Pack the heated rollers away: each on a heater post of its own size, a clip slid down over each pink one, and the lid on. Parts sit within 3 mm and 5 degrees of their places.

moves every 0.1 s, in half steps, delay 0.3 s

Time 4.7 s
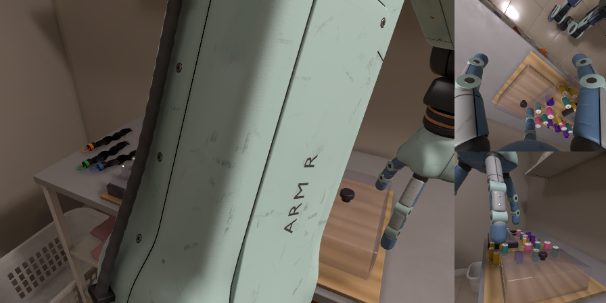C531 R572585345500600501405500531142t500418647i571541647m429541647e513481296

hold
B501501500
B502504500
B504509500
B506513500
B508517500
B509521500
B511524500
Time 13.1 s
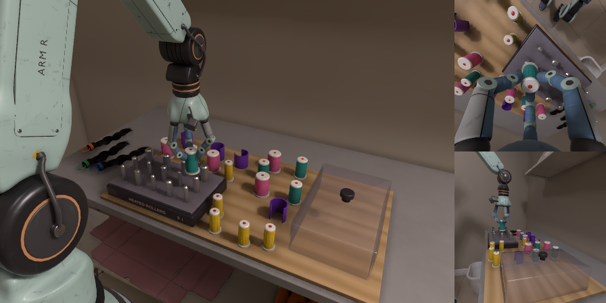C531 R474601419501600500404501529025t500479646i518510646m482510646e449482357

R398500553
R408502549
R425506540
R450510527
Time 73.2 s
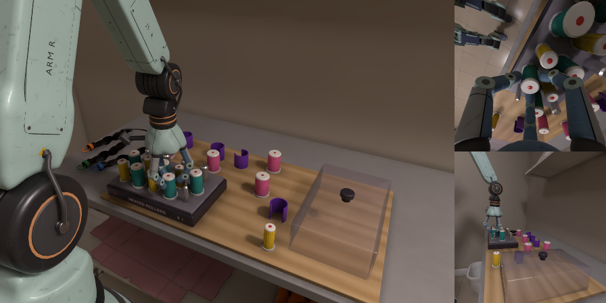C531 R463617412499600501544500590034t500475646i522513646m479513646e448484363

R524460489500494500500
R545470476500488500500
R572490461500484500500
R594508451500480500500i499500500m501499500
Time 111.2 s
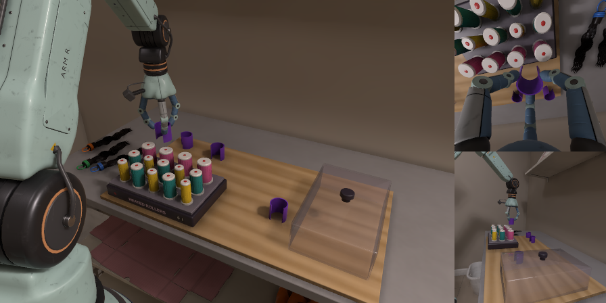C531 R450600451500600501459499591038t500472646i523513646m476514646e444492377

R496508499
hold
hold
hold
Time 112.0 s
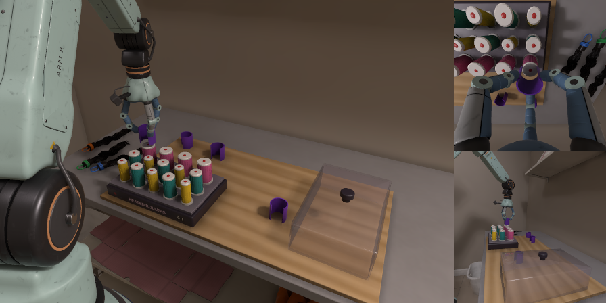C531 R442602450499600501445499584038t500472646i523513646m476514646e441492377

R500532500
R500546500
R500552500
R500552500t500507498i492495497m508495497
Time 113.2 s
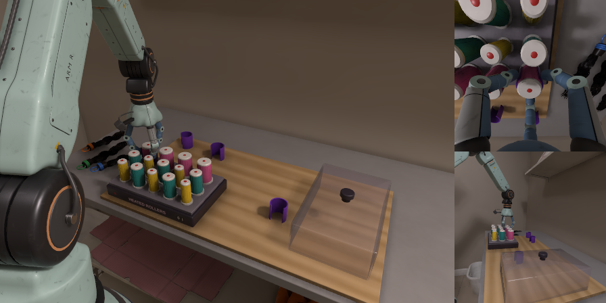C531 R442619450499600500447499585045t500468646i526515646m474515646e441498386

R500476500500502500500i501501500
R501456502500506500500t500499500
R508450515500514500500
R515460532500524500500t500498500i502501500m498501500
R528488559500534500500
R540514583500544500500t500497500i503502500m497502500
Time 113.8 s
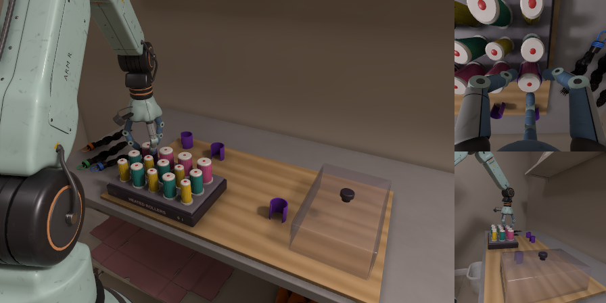C531 R442614450499600501449499586048t500468646i528516646m472516646e441496383

R547530600500552500500
R549534607501558498500
R547538606501558498500
R546536597502550499500
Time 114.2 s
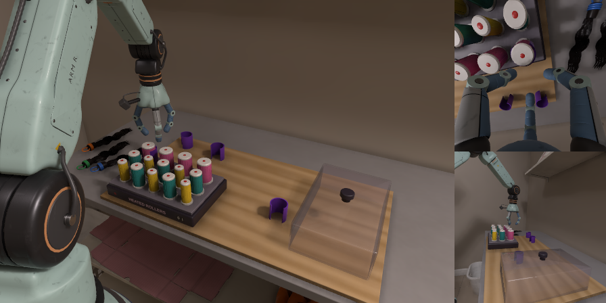C531 R448611462499600500472500596052t500466646i530517646m470517646e444502389

R536532580502538499500
R526526558502526501500
R517520534502514501500
R509514519
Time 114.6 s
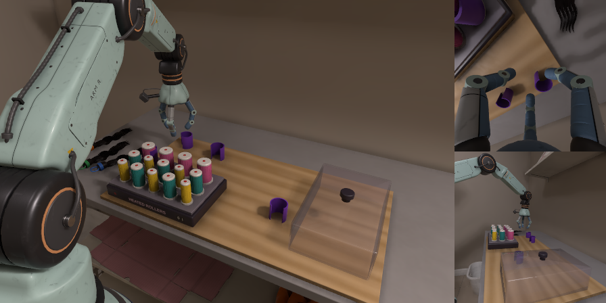C531 R458618485500600499513501599056t500464646i531518646m469518646e448523405

R502508509502500499500
R501502502
R500500500
hold
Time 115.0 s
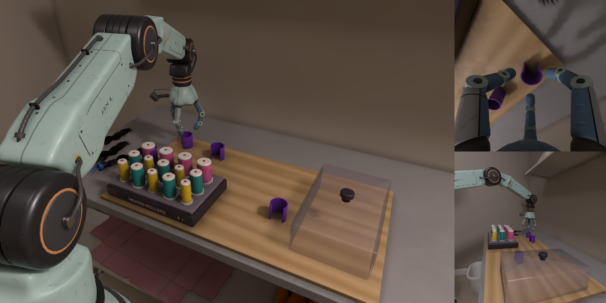C531 R462622494499600500525501597056t500464646i531518646m469518646e450537411

R500502500
R501510498
R501520498500498500500
R502528501t500504499i495497499m505497499
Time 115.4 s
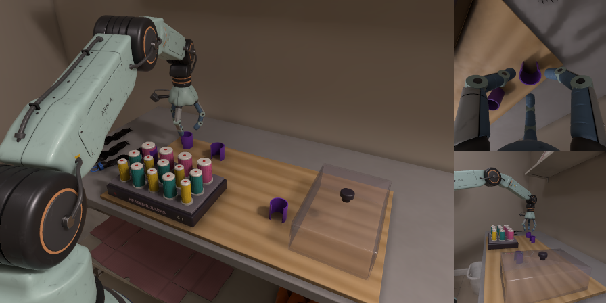C531 R462623494500600500525500597056t500464646i531518646m469518646e450537411

R500530500t500504500i497498500m503498500
R500522500i496498499m504497499
R500510500t500502501i498499501m502498501
R500506500t500504501i497498501m503498501
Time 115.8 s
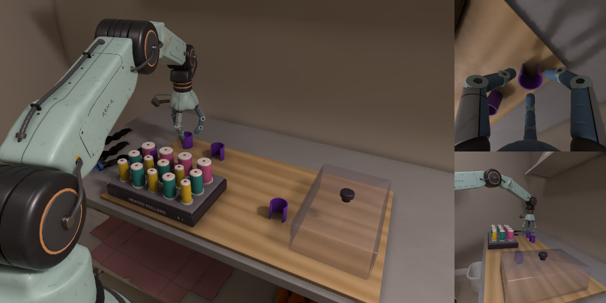C531 R462628494500600500524500597052t500466646i529517646m471517646e451539412

Rt500504500m503499501
Rt500502500i498499500m502499500
Rt500507498i492495497m509495497
Rt500511497i487492495m513492495
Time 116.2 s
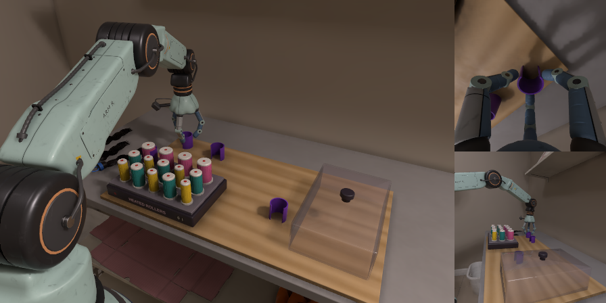C531 R462630494500600500524500597044t500470647i526515647m474515647e451540412

Rt500510496
R501498498t500508497i490495496m510495496
R498482491500498500500t500506498i492496497m508496497
R498462480500494500500t500505499i493496498m507496498
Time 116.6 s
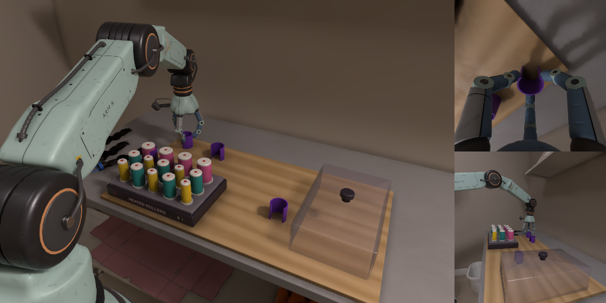C531 R462630494500600500524500597039t500473646i524514646m477513646e451540412

R494444456500480500500m506496498
R490434430500464500500t500505498i494496498
R487432410500454500500t500504498i494497498m506497498
R486436402498446501500i496498499m504498499
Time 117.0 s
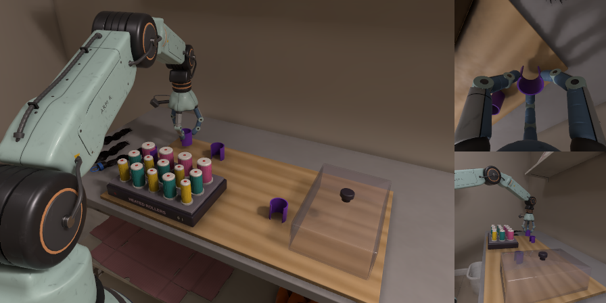C531 R462625491500600501520499598039t500472647i524514646m476514646e450535411

R487440398498444501500t500503499
R486444395498442499500t500506498i493496497m507496497
R486450395498446499500i492495497m508495497
R486458402498454501500
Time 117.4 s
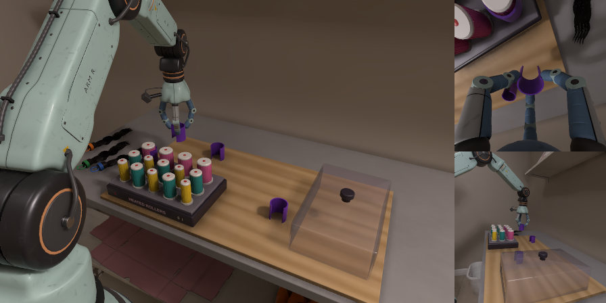C531 R459610471500600501484499599040t500472646i525514646m476514647e449511397

R490476422498468501500t500507498i491495497m509495497
R494492444498478501500
R495504467
R498510487498496499500
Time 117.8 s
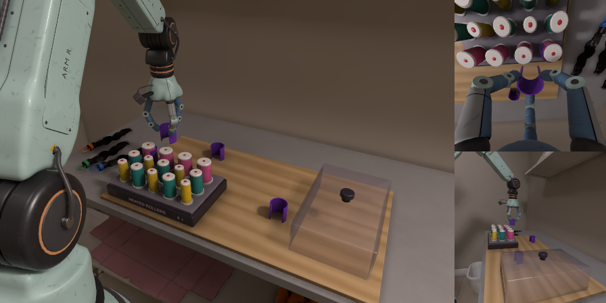C531 R456600449499600502449498586039t500472646i524514646m476513646e446493378

R499508496
R501504498498500499500t500506498i492496497m508496497
R500500500i493496497
Rm507496497
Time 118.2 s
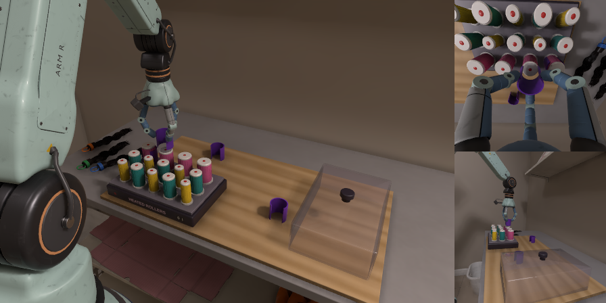C531 R456602443499600501443499582039t500472646i524514646m476513646e445489372

hold
R500508500500502500500i492495497m508495497
R501514502500504500500t500507498i491495497m509495497
R501518502500504500500t500508498i490494497
R500522500m510494496
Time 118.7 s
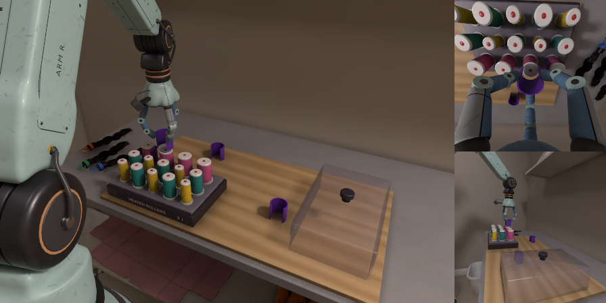C531 R456602443500600501443499582039t500472646i524514646m476514646e445489372

R500534500
R500546500t500506498i492495497m508495497
R500552500t500505498i494496498m506496498
R500550500t500503499i496498499m504498499
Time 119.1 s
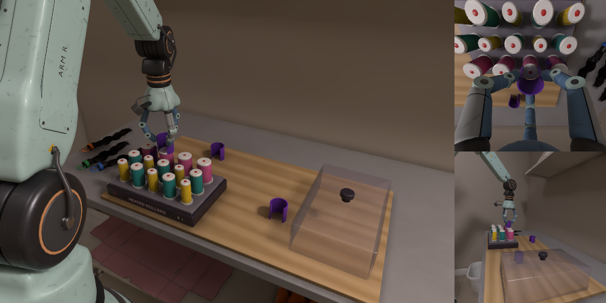C531 R456606443500600501445499583039t500473646i524514646m476514646e446491375

R500536500t500501500i499499500m502499500
R500520500t500499500i501501500m499501500
Rt500497500i503502500m497502500
Rt500496500
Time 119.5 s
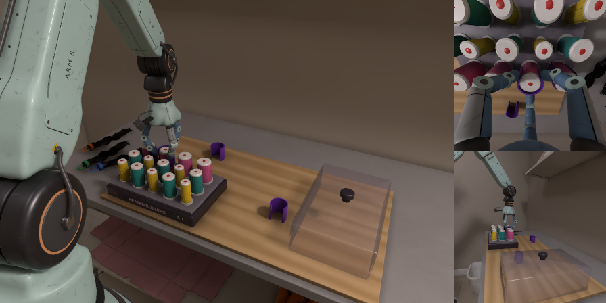C531 R456616443500600500445500583039t500472647i524514646m476513646e447495380

R500498500t500497500
Rm498501500
hold
hold
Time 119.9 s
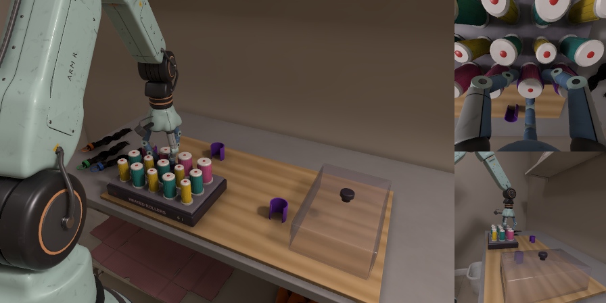C531 R456619443500600501445499583045t500469647i527516647m474515647e447496382

R500478500
R502454501
R508444507500498500500
R519448518500496500500t500498500i502501500m498501500
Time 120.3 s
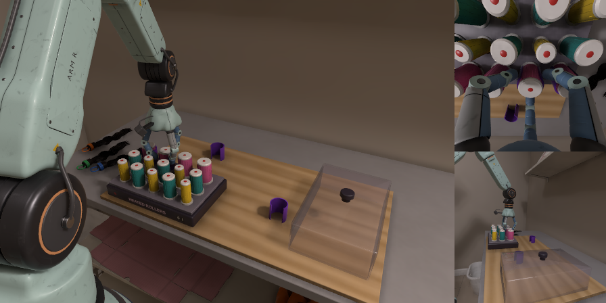C531 R456618443500600500445499583048t500468647i528516647m472516647e447496381

R540476539500496500500
R560510556500494500500t500496500i503502500m497502500
R575532571500492500500
R584540580500492500500
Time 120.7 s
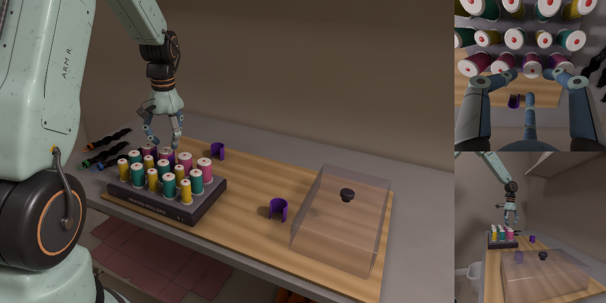C531 R459607446500600501443499582050t500467647i529516647m471517647e447492377

R586544581500494500500
R584544576501494498500
R567538562502494499500
R549532546502496499500
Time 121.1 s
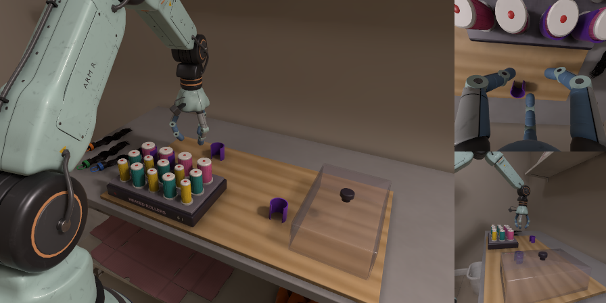C531 R476614462499600500439499579056t500464647i531518647m469518647e455504389

R530522526
R515516513
R505508506
R501502502
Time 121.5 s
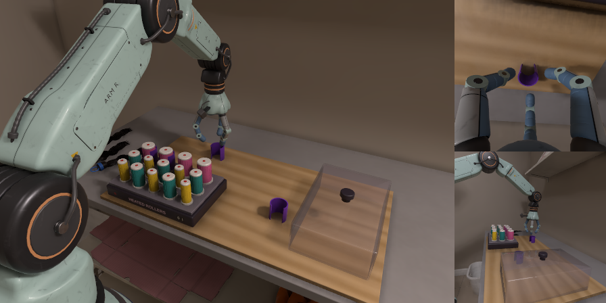C531 R489621474499600500436500577056t500464647i531518647m469518647e463520400

hold
hold
R498510501500496500500
R498522501500494500500t500501500i499499500m501499500
R498528501t500505499i494496499m506496499
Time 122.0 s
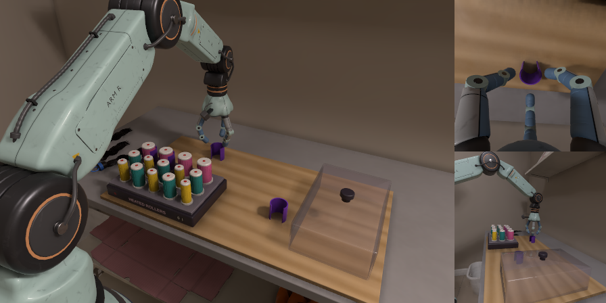C531 R490623475500600500436499577056t500464647i531518647m469518647e464523401

R499530502t500504500i497498500m503498500
R500522500t500504499i495497499m505497499
R500512500t500504500i497498500m503498500
R500506500t500504500i497498500m504498500
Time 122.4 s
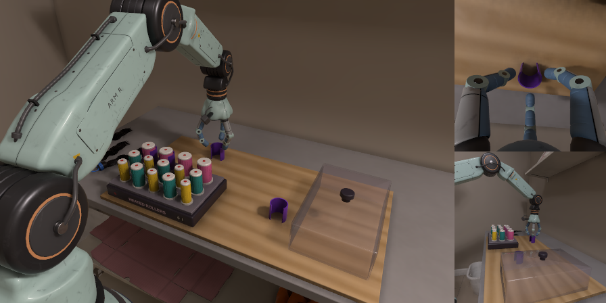C531 R490626476500600500434499575053t500465647i530517647m470517647e464525402

Rt500501500i501500500m500501500
Rt500503499i495497498m505497498
Rt500508497i488493495m511494495
Rt500512496i483491493m516491493
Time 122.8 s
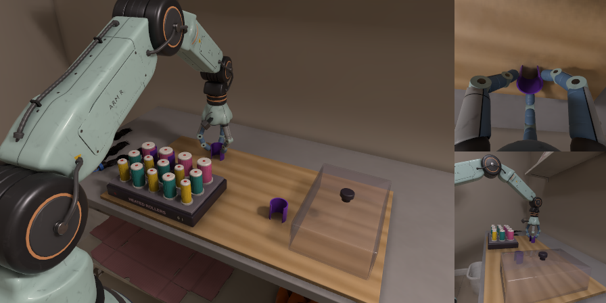C531 R490630476500600500434499575042t500470646i525514646m475514646e464527403

Rt500512496i485492494
R500498500m514492495
R499482498i486492494
R496460493
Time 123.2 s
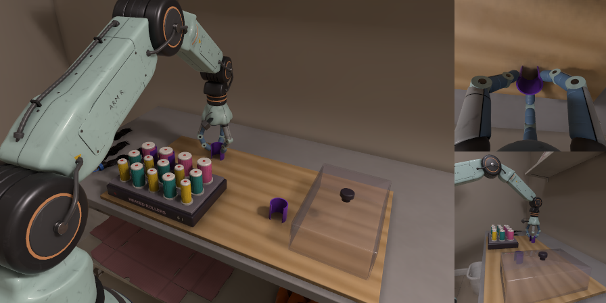C531 R490630476500600500434499575038t500471646i523513645m477513645e464527403

R489438480500502500500m514492494
R482422463500504500500
R470420441500506500500
R460430425500508500500
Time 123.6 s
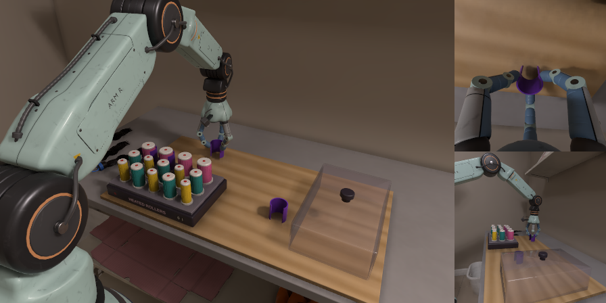C531 R490626475500600501434499575038t500472646i523513645m477513646e464524402

R455444413499508502500
R453454406498508501500
R455464409498508501500
R457472414498506501500
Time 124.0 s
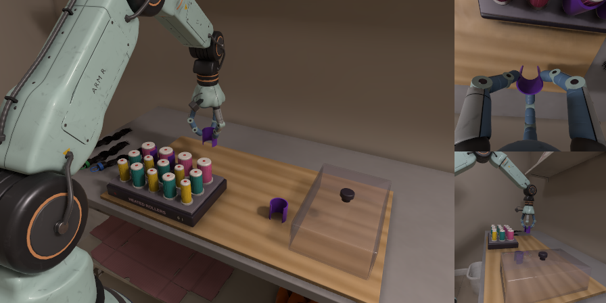C531 R483609463500600502438499578038t500472646i523513645m477513646e458506390

R466484433498504501500
R475494453
R483504472
R491508487
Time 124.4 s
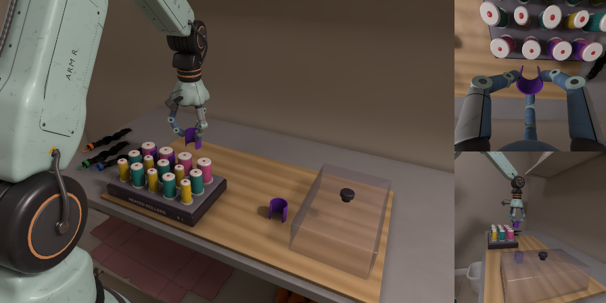C531 R474601443500600502442498581038t500472646i523513645m477513646e452491373

R497506495
hold
hold
hold
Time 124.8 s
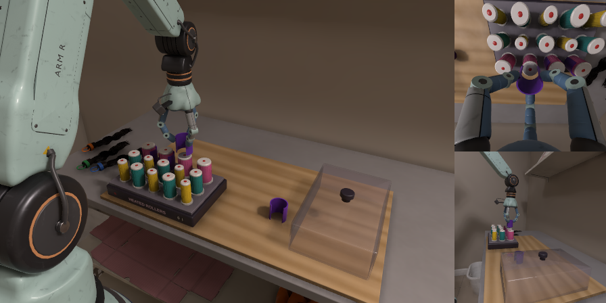C531 R470601436499600501443499582038t500472646i523513645m477513646e450488369

R501508502
R501514502
R501518502i487491494
R500522500
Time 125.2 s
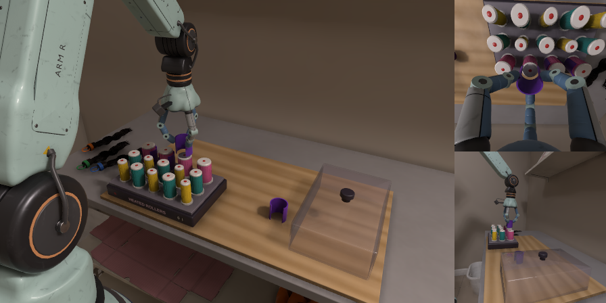C531 R470602436499600501443499582038t500472646i523513645m477513646e450488369

R500534500
R499544502
R498552501
R498552499t500508497i489494496m510494496
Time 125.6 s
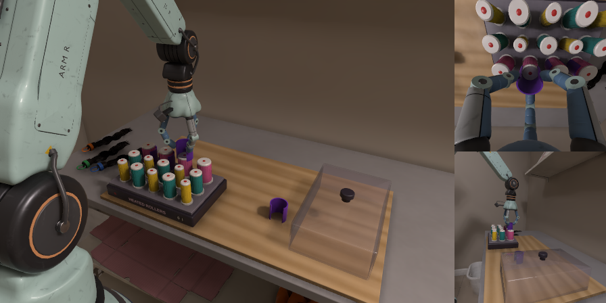C531 R470607436499600501443499582038t500472646i524513645m477513646e450489371

R501536498t500503499i496498499m504498499
R500520500t500499500i501501500m499501500
R500508500t500497500i502501500m498501500
Rt500498500m498501500
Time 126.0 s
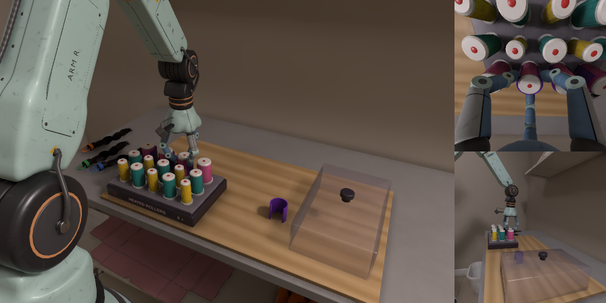C531 R470617436499600500443499582038t500471646i524513646m477513646e452493377

hold
hold
R500498500i501501500m498501500
Rt500499500i502502500
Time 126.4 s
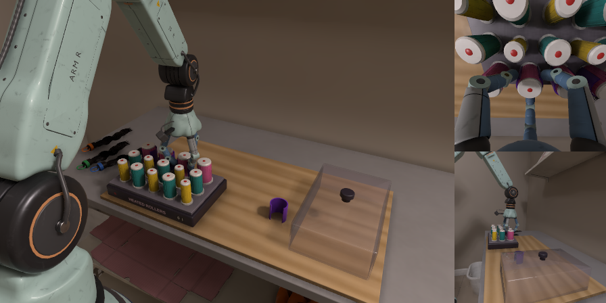C531 R470619436499600501443499582043t500469646i526514646m475515646e453494378

Rt500499501i502502501m498501501
Rm498501501
R500488500
R500468500
R509452497
R524446489
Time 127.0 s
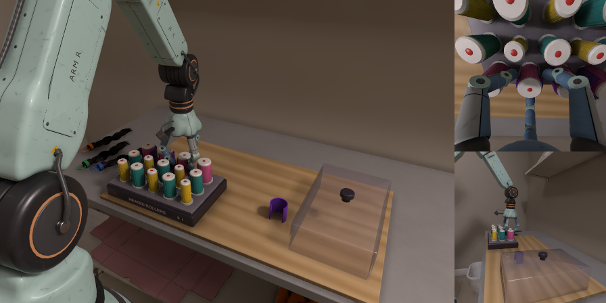C531 R470619436499600501443499582048t500468647i528516646m473516646e453494378

R550458480500502500500t500501500i499500500m501500500
R580478470
R601494462t500503499i497498499m503498499
R611498456t500507498i491495497m509495497
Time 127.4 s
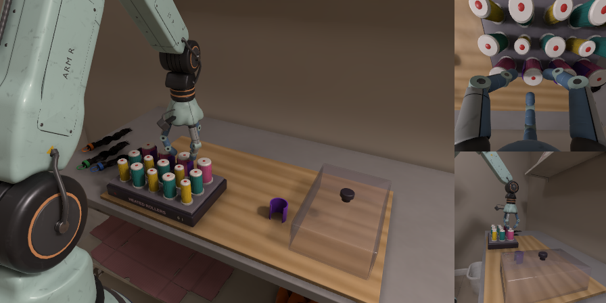C531 R472609435499600501443499582048t500468647i528516647m472516647e452490372

R614500455t500503499i497498499m503498499
R612500455t500499501i501501501m499500501
R615502453i504502502
R614502455
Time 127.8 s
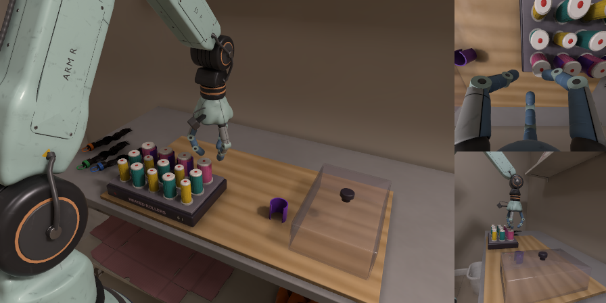C531 R493606427499600501443498582041t500471646i525514646m475515646e459490369

R614500455499502498500t500499500
R616500456
R613500457
R616500454
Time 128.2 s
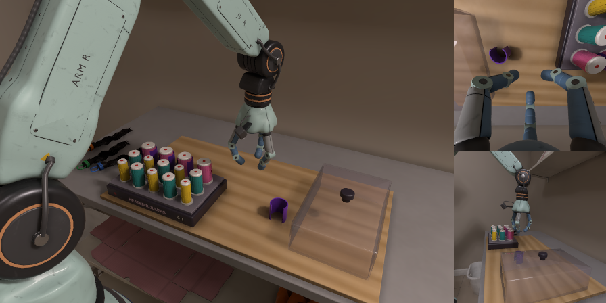C531 R518606417499600501443498582042t500470647i525515647m475514647e470493367

R614502455
R611502456
R592504465
R571506471
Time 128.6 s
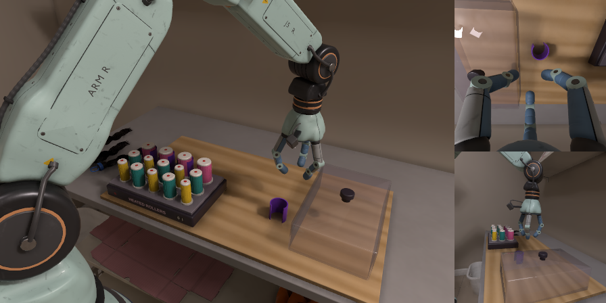C531 R544606408499600501444499583043t500470647i526515647m475514647e483499366

R548508481
R528508490
R512506495
hold
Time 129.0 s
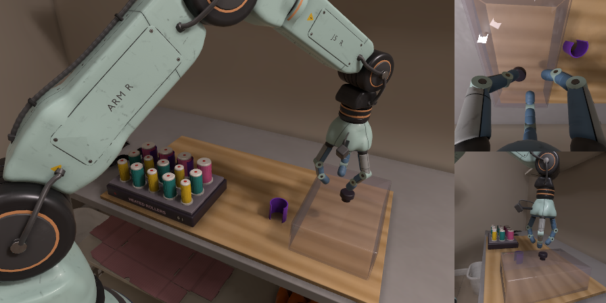C531 R565607400499600501444499583043t500470647i526515647m475514647e495508364

R500500500
hold
hold
R500512500
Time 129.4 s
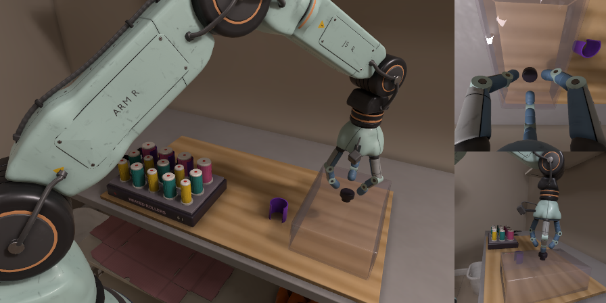C531 R568608398500600501444499583043t500470647i526515647m475514647e497510363

R499522502
R499530502
R499530502t500501500i499500500m501500500
R500526500t500505499i493496498m507496498
R500518500t500503500i498499500m502499500
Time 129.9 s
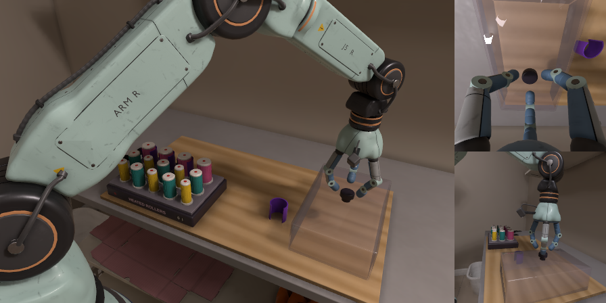C531 R568611398500600501444500583043t500470647i526515647m475514647e498511364

Rt500507498i491495497m509495497
Rt500500501i501501501m498501501
Rt500503501i497498501m503498501
Rt500498501m498501501
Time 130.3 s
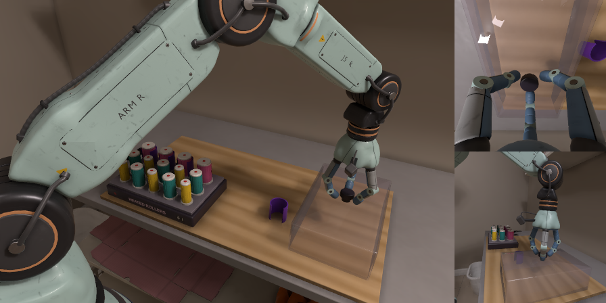C531 R568616398500600501444500583035t500473646i522513646m478512646e499513365

Rt500501500i499499500
Rt500509497i491495496m510495496
Rt500516494i482490491m519489491
Rt500518492i480489489m521488489
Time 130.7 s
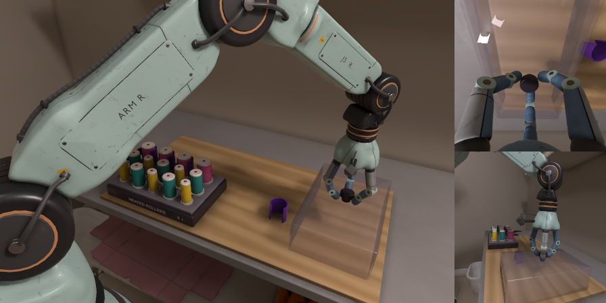C531 R568616399500600501444500583031t500475647i519511647m480512647e499513365

R500500500
Ri482489489
Ri481488489m519488489
Rt500517492i481488488
Ri480488488m520488488
R500498500t500518492m521487488
R504488495t500518491i479487487m521487487
R505480489
R509488484
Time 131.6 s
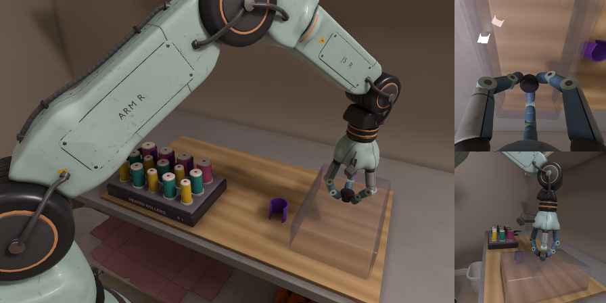C531 R568616398500600501444500583025t500478646i517510645m482511645e499513365

R510502482
R506508487
R502510494t500516492i482489489m519488489
R500508500t500513494i486491492m515490492
